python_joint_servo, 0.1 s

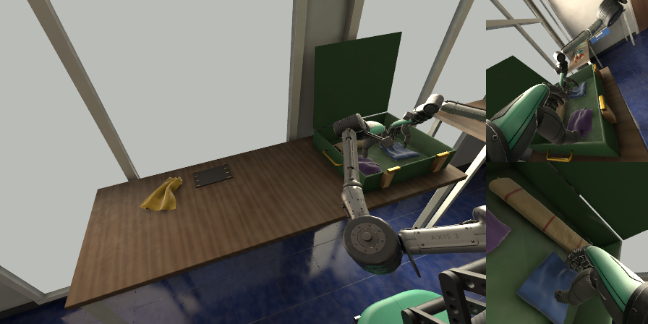R joints 60 22 -56 64 43 -71 28, 619 -131 47, -21 -2 -98, 97 10 -21, 55, tips 15 11 124, 21 81 125, 4 82 125, -12 82 121, -27 84 109. L joints 36 55 -28 105 102 -63 -44, 477 162 198, 11 -32 -94, -33 88 -34, 65, tips 15 -6 124, 21 -87 125, 4 -87 125, -12 -87 122, -28 -90 109. Torso joints 324. Base. Camera -30 735 700, 76 -16 -63, -27 -96 -8
right.servo_j([1.053, 0.383, -0.983, 1.123, 0.751, -1.239, 0.489])
right.gripper.move(0.055)
right.move_thumb(0.015, 0.011, 0.124)
right.move_index(0.021, 0.081, 0.125)
right.move_middle(0.004, 0.082, 0.125)
right.move_ring(-0.012, 0.082, 0.121)
right.move_little(-0.027, 0.084, 0.109)
left.servo_j([0.635, 0.966, -0.481, 1.832, 1.784, -1.107, -0.766])
left.gripper.move(0.065)
left.move_thumb(0.015, -0.006, 0.124)
left.move_index(0.021, -0.087, 0.125)
left.move_middle(0.004, -0.087, 0.125)
left.move_ring(-0.012, -0.087, 0.122)
left.move_little(-0.028, -0.090, 0.109)
torso.move(0.324)
base.move(0.000, 0.000, 0.000)

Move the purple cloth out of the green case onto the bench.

right.servo_j([1.052, 0.388, -0.981, 1.134, 0.748, -1.237, 0.493])
right.gripper.move(0.057)
right.move_thumb(0.015, 0.009, 0.124)
right.move_index(0.021, 0.084, 0.125)
right.move_middle(0.004, 0.084, 0.125)
right.move_ring(-0.012, 0.085, 0.121)
right.move_little(-0.027, 0.087, 0.109)
left.gripper.move(0.066)
left.move_ring(-0.012, -0.088, 0.122)
left.move_little(-0.028, -0.089, 0.109)
